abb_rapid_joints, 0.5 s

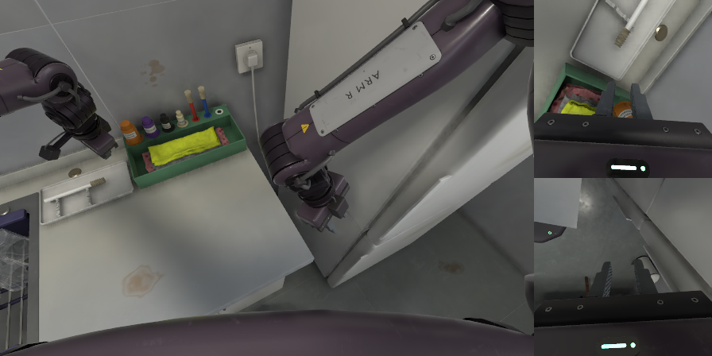R joints 121 3 -139 116 -64 20 -41, 363 -171 129, -8 -47 -88, 75 -61 26, 32. L joints 98 53 -114 81 -68 -14 83, 590 419 134, 26 28 -92, 52 77 38, 22. Torso joints 760. Base. Camera 128 -1 659, 56 -3 -83, -5 -100 0
T_ROB_R: MoveAbsJ [120.7,2.5,-138.8,115.8,-63.8,20.4,-40.7], vmax, fine, tool0;
T_ROB_R: g_MoveTo 32.4;
T_ROB_L: MoveAbsJ [98.0,53.1,-113.7,80.8,-67.8,-14.5,82.8], vmax, fine, tool0;
T_ROB_L: g_MoveTo 21.7;
Set_torso [760.3];
Set_base [0.0,0.0,0.0];

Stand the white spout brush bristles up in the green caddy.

T_ROB_R: MoveAbsJ [120.6,2.5,-138.8,115.7,-63.8,20.3,-40.7], vmax, fine, tool0;
T_ROB_L: MoveAbsJ [95.9,46.0,-119.4,69.1,-74.0,-12.4,66.7], vmax, fine, tool0;
